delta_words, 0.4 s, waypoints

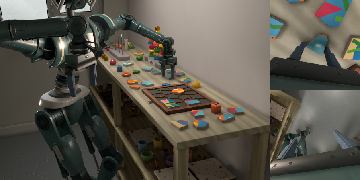R -184 337 998, 0 100 0, -44 0 -90, 110. L 188 576 1889, 0 100 0, 72 0 -69, 61. Base. Camera 597, -1 33 94, 100 3 0

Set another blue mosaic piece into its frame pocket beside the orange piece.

L up 4 tipaway 0 close 8 B500500500
